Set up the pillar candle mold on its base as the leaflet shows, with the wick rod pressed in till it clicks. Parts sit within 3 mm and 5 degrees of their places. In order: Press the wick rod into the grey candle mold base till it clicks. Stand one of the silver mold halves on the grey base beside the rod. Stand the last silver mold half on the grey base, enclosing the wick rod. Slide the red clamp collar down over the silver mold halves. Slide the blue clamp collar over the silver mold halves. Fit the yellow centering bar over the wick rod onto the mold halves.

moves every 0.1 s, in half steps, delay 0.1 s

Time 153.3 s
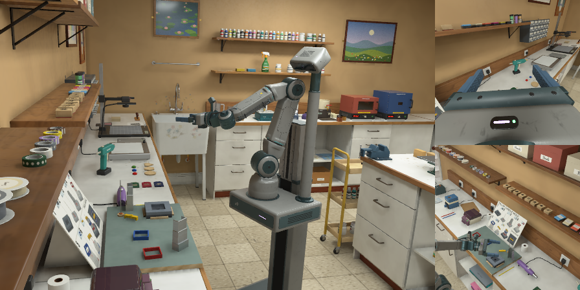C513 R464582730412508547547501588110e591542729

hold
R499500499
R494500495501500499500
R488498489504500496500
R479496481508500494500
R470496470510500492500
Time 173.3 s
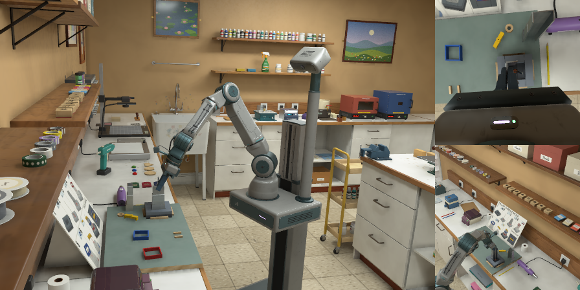C513 R444651662456589488475500597002e515552729

R501506501
hold
R500506500
hold
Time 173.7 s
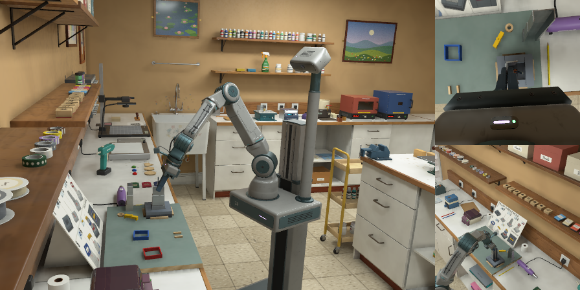C513 R444651662455589488475500597002e515552729

hold
R500500500
hold
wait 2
R500500500500500500510
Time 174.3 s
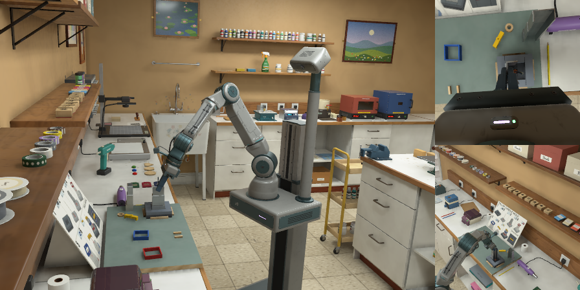C513 R444651662456589488475500597002e515552729

R500500500500500500507
hold
hold
R500492500
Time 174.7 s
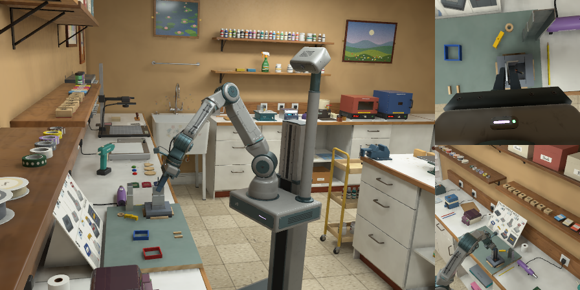C513 R444651662456589488475500597009e515552729

R500472500
R501452501
R501440501
R496436502
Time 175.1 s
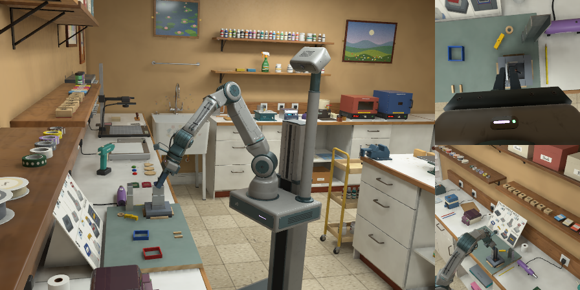C513 R444644662455589488475500597009e519550730

R482432505
R462438515500500500540
R438460527501500499540
R417488535501500499540
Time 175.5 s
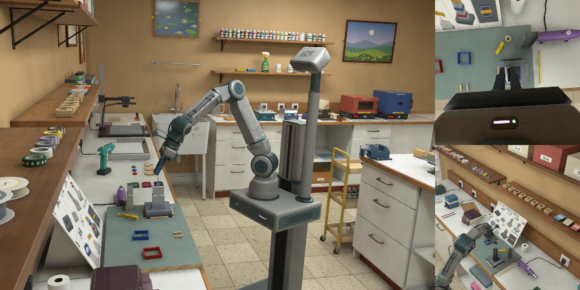C513 R438630665455589488475500597038e519550734

R408510536500498500518
R412526534e436546523
R421542531
R432554525
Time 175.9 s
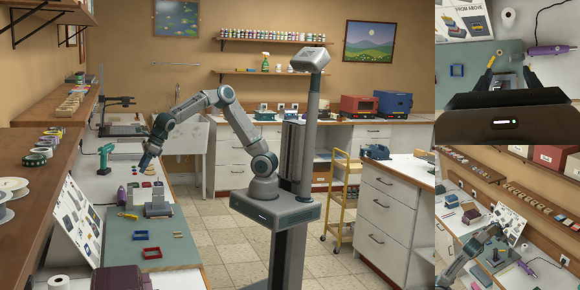C513 R419633673456589488474500597068e505560738

R454558512
R475548504
R490524499
R497506500
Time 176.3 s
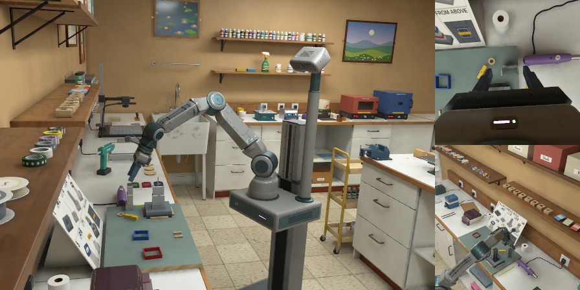C513 R410645675456589488474500597068e499566738

hold
hold
R497516503
R493530505497500500500
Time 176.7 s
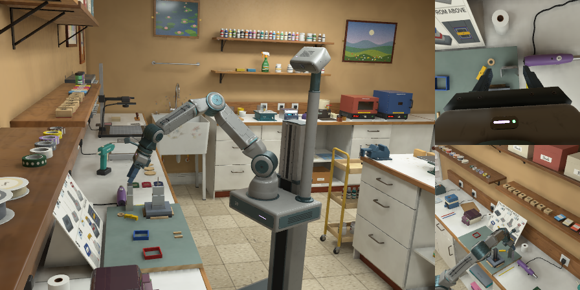C513 R410645675456589488474500597068e498566738

R492536503
R493536502
R494536497
R494532497
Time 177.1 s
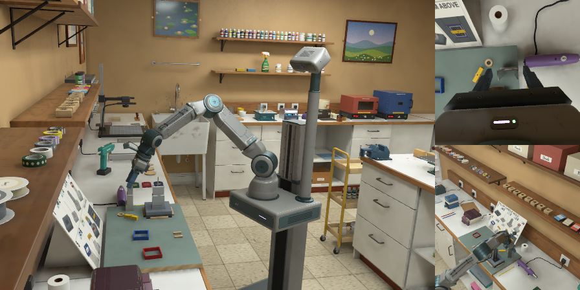C513 R408653676456589487475501597068e495569738

R496520499
hold
hold
R500498500500500500460
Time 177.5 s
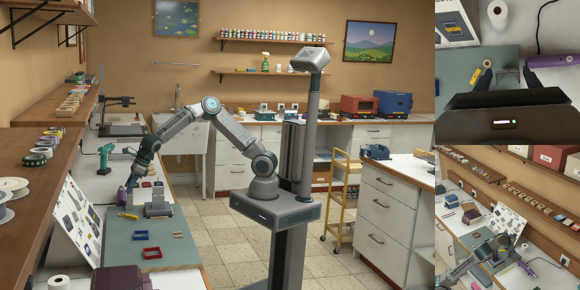C513 R408656675456589487475501597068e494570737

R500500500500500500460
R500500500500500500460
R500500500500500500490
R500500500500500500490
R500500500500500500490
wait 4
R501484501500508500500
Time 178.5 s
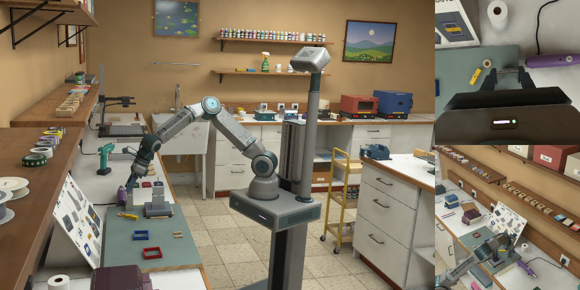C513 R408656675456589487475501597048e494570737

R503468503500518500500
R507462504500528500500
R514466505500534500500
R523470507501536501500
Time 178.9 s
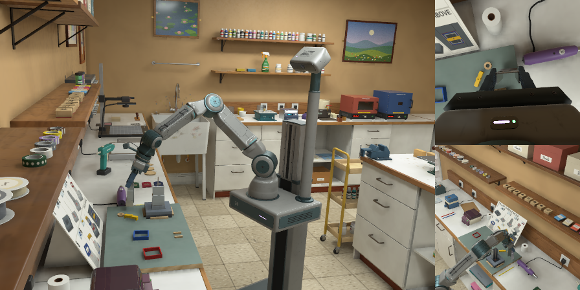C513 R409650676455589496494502600048e498565733

R530476508501538501500e524476473
R526484507500538500500e516484477
R520490507501538499500
R522494506500536500500
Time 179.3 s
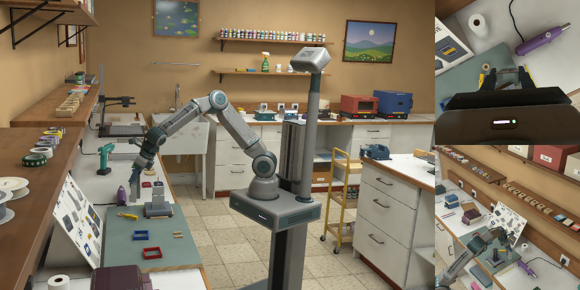C513 R415646678456589509522501598048e502561727

R524496506500536500500
R527496509500538500500
R530498508500538500500
R534498507500538500500
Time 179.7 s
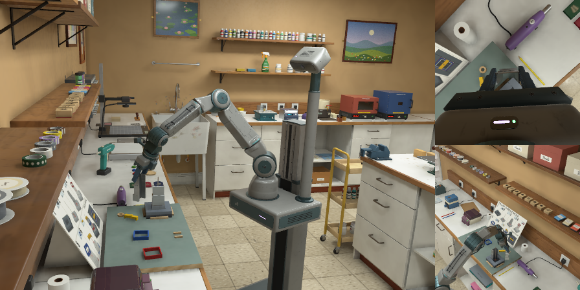C513 R421646680460589521548501587048e505559721

R537498507501536499500
R534500507501536499500
R533502505500538500500
R530500506500538500500
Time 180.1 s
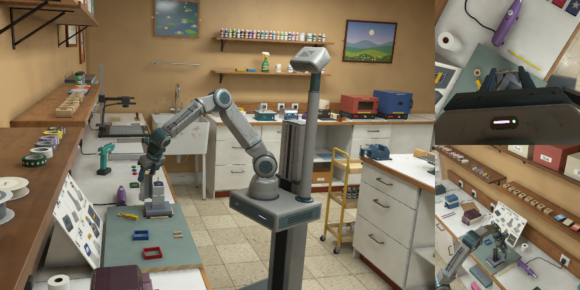C513 R428646681468589532571501570048e506558717

R528500501500536500500
R526500502500536500500
R525502499503538500500
R535502491501538499500
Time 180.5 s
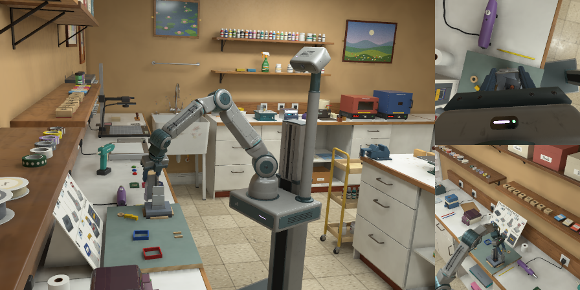C513 R434646681478589540588500548048e506559713

R543504485500536500500e496504486
R536504481500530500500
R523504478500524500500
R509502484500514500500
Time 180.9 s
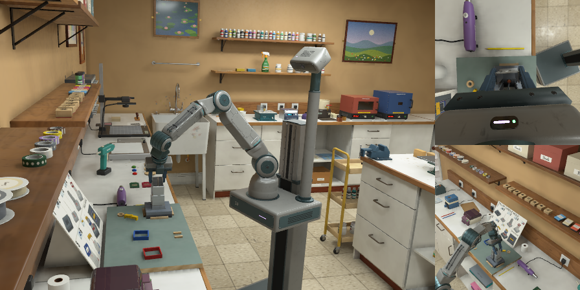C513 R441647677488589544597500526048e505560710

hold
hold
hold
R501500499
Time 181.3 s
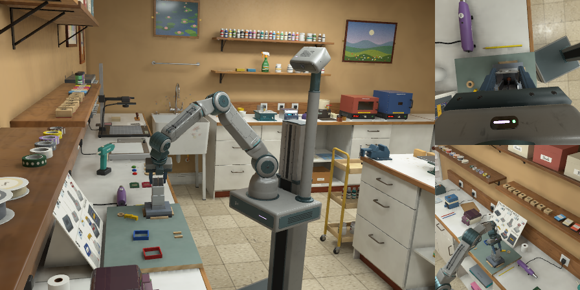C513 R442647677489589544597500524048e504561709

R501502496
R501502493
R500504492
R500504492500498500500
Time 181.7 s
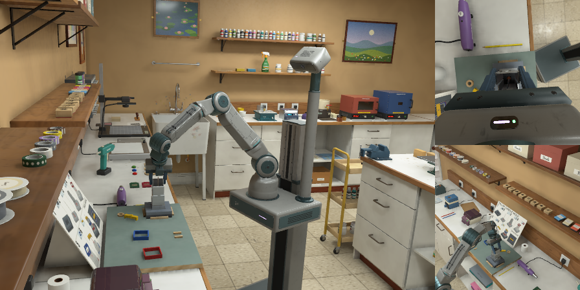C513 R442648675489589544597500524048e504561708

R500506494
R501508499
R500510500
R500510500
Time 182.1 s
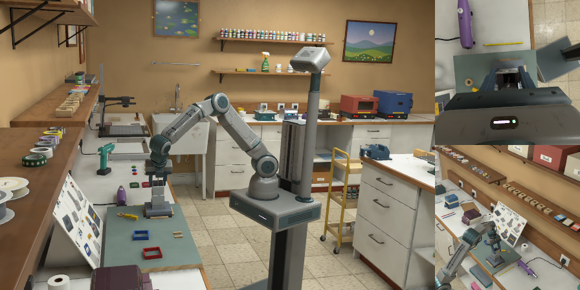C513 R442650675489589544597500525048e503562708

R500510500
R500508500
R500508500
R501508499
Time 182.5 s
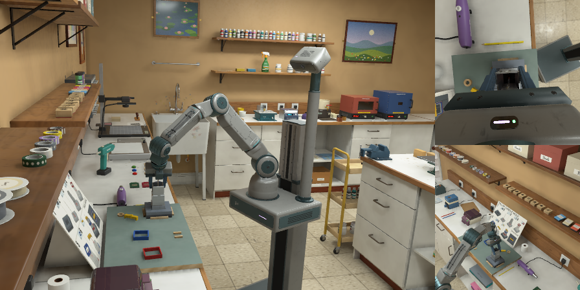C513 R442652674489589544597500525048e502563707

hold
R500502500
hold
hold
R500500500
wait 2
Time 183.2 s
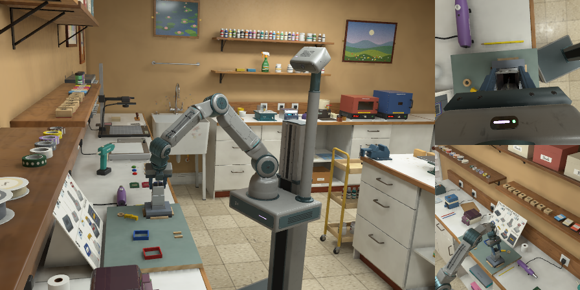C513 R442653674489589544597500525048e502563707

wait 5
R500500500500500500514
hold
hold
hold
R501496496
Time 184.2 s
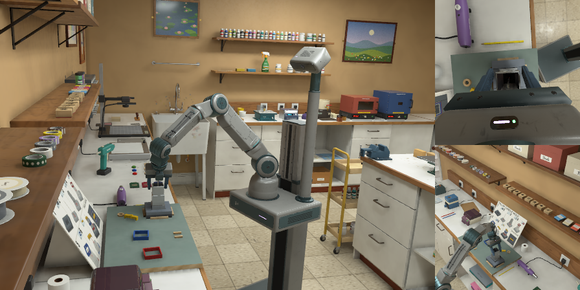C513 R442653674489589544597500525062e502563707

R505480480
R511462461500498500500
R513456447500488500500
R513458438500478500500
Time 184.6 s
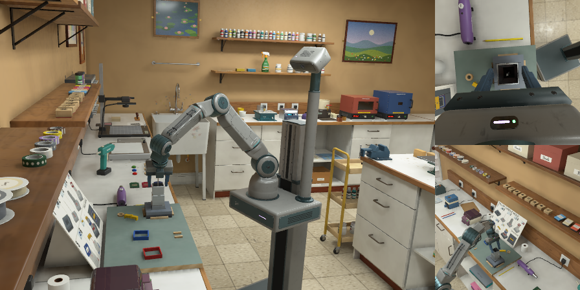C513 R444646667487589543596500529062e504562704

R514468419500470500500
R516480404500466500516
R515494406501466501500
R512504419501466501500
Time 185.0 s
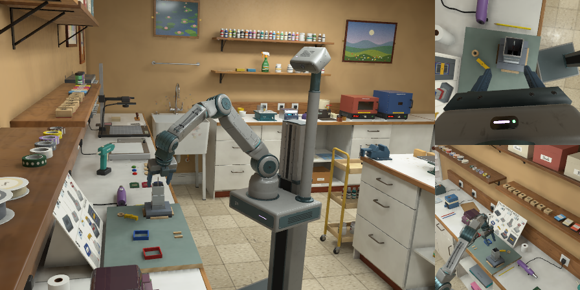C513 R447641648477589539586500551078e505563696

R508508434500464500500
R506510446500464500500
R505512450499462501500e495506493
R507514447499462501500
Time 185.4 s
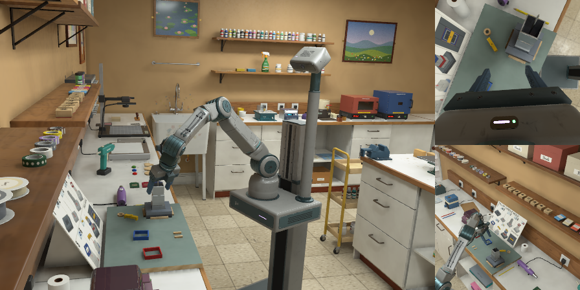C513 R448643635467589532569500572078e505565692

R508516443500462500500
R510520436500462500500
R508524432500462500500
R511526429500462500500
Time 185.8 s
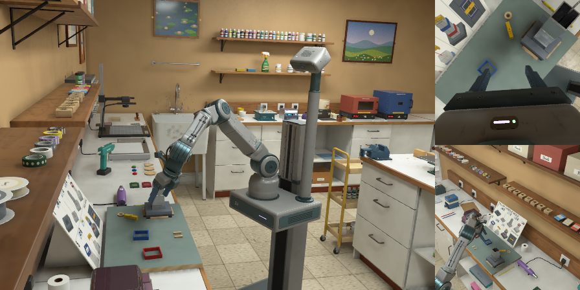C513 R450648621459589521546500589078e504569687

R512526427499462501500
R511526429499462501500
R508526434500462500500
R510524439500462500500
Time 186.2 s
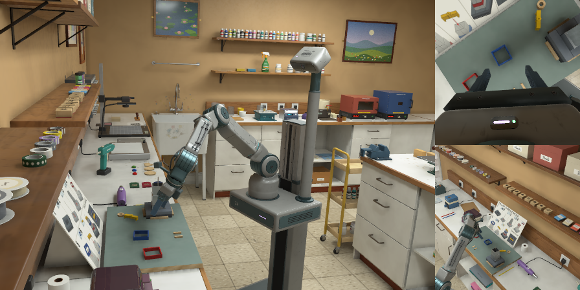C513 R452654606454589509518500598078e503574681

R510522444500462500500e488522489
R509520449500462500500
R506518454500462500500
R508520453499462501500
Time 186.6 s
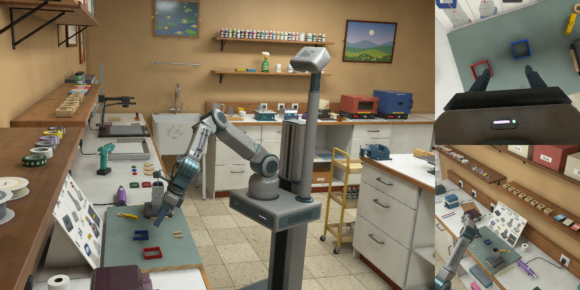C513 R454658594454589496489499599078e501578679

R511526440499470501500
R512534427500478500500
R511542429500484500500
R507540444499488499500
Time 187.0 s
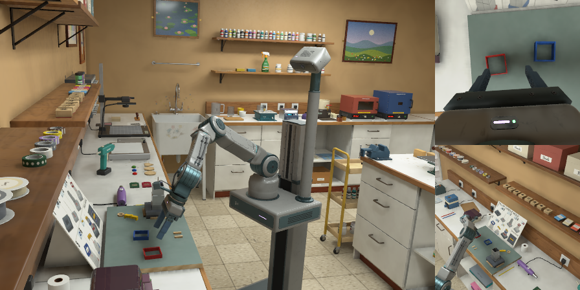C513 R457665580455588487471499596078e500587670

R503522470
R500506492
hold
hold
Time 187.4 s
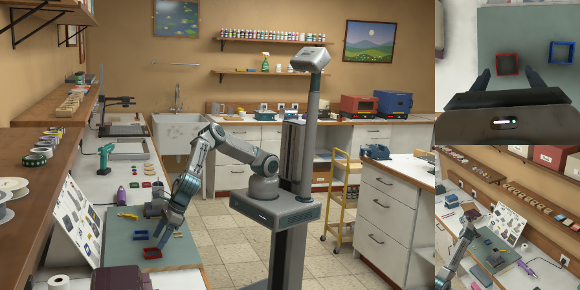C513 R457668576456589485469500595078e500590667

hold
R500502500
R500518497
R498536493
R495542493e491528489
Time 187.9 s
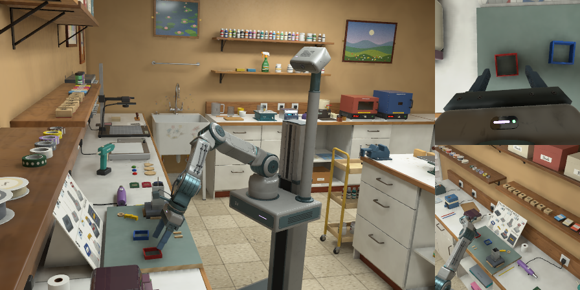C513 R457671576456589485469500595078e500592666

R493538496e491526492
R494522500e494516495
R500508500
hold
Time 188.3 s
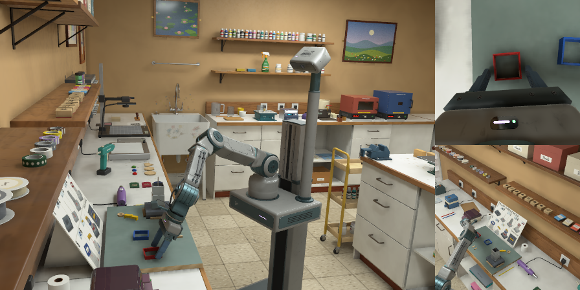C513 R456678575456589486469500595078e498596665

R500498500500500500460
R500500500500500500460
R500500500500500500460
R500500500500500500490
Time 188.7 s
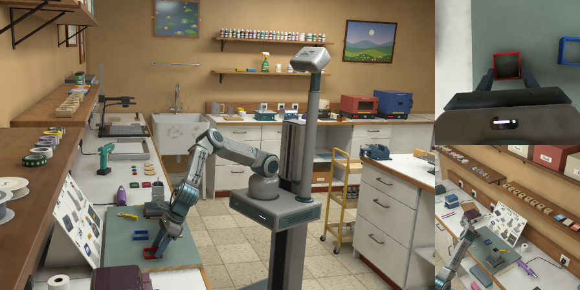C513 R456678575456589486469500595059e498596665

R500500500500500500490
R500500500500500500490
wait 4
R500470503
R499440507
R498418520500502500500
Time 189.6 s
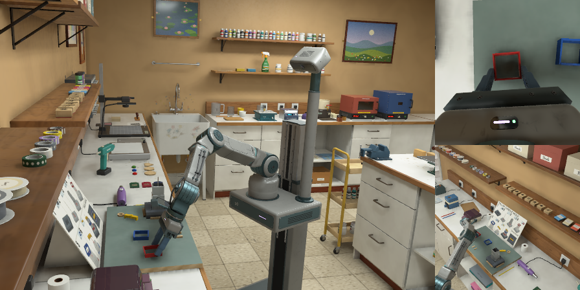C513 R456671576456589485469500595059e499593667

R495412536
R494414554
R493422567500502500500e498438568
R491434578
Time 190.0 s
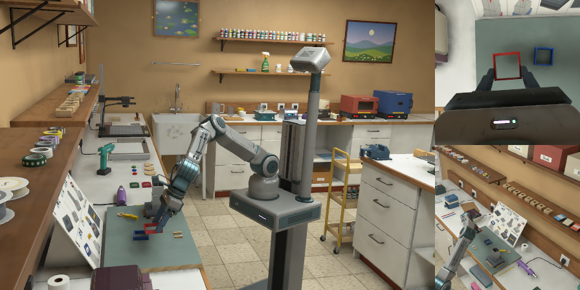C513 R455653586455588486470500595059e500579678

R490444585
R492450590501502499500
R489456593501504499500
R489462595
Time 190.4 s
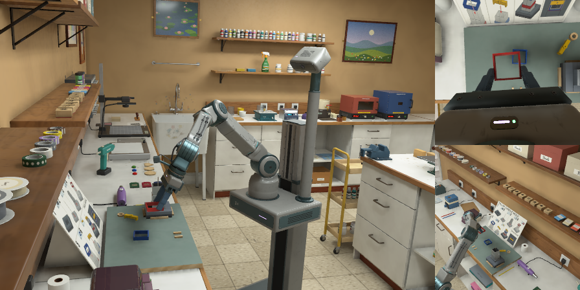C513 R452642606455588487472500596059e503566695

R489466598500502500500
R489470598e528458579
R489474598500502500500e531462576
R488476600500502497500
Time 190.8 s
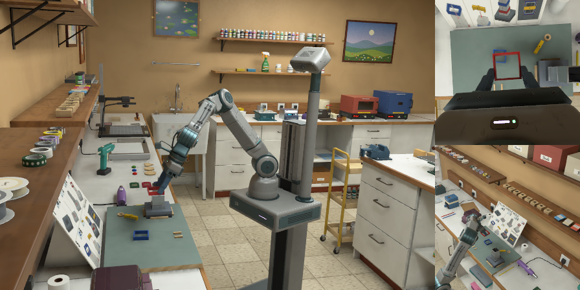C513 R450635627454588487473500596059e509556712

R489476601500502497500
R489480601501504499500
R489484601
R489490601500502500500
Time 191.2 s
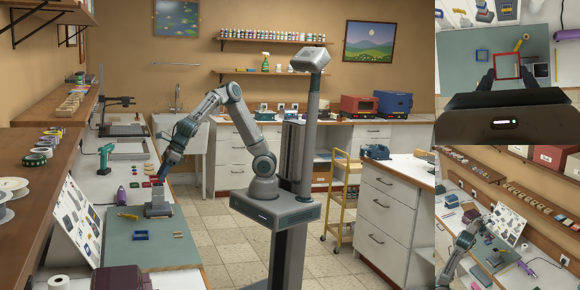C513 R448630652455588488475501597059e520549726

R489500598e544482550
R491522584e523492540
R492544563
R495556533500502500500
